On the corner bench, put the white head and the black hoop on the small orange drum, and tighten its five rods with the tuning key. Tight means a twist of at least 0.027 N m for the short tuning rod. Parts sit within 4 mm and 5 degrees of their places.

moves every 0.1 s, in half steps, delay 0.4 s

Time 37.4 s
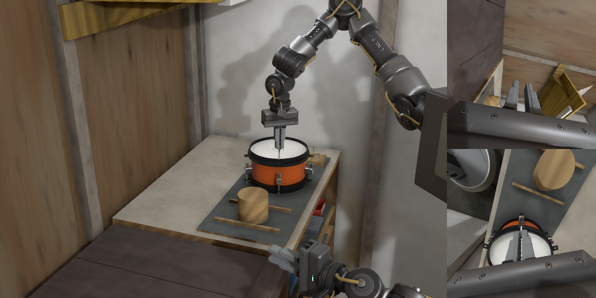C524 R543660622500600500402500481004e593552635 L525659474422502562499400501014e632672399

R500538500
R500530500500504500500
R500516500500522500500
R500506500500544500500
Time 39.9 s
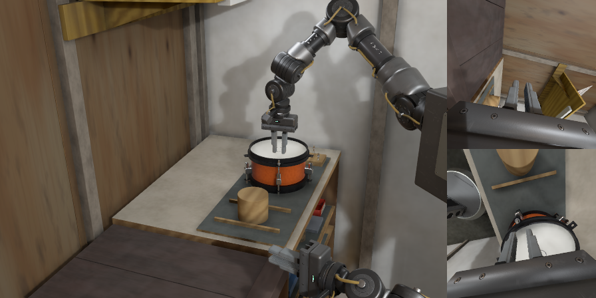C524 R544665629500600500407500537020e593559641 L525659474422502562499400501014e632672399

R513500615502522500500
R513500617502522500500
R511500620500520500500
R511506614500520500500
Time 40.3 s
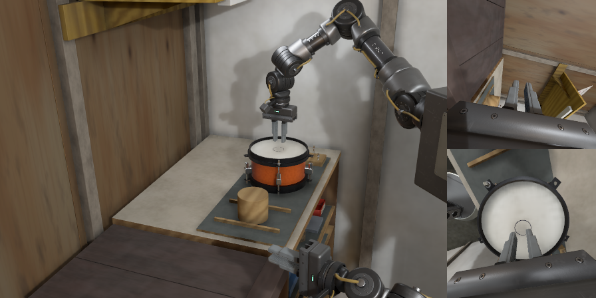C524 R546665653500600500413500549020e600561646 L525659474422502562499400501014e632672399

R512518605502520500500
R509544588502518500500
R507576568502516500500
R504592548502514500500
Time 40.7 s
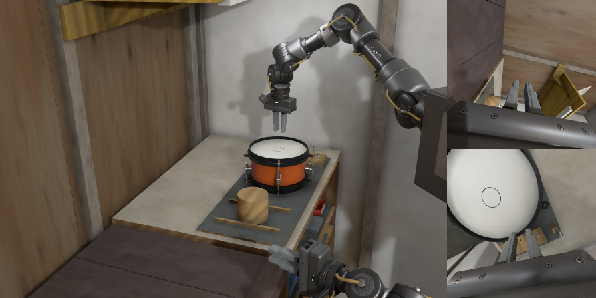C524 R549666677500600499421501562020e601565650 L525659474422502562499400501014e632672399

R502584528
R500560514502504500500
R502536504
R500516500
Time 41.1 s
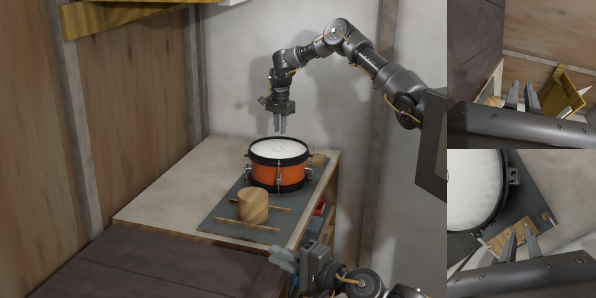C524 R551676694501600500430501571020e596577654 L525659474422502562499400501014e632672399

R500506498500500502500
hold
hold
hold
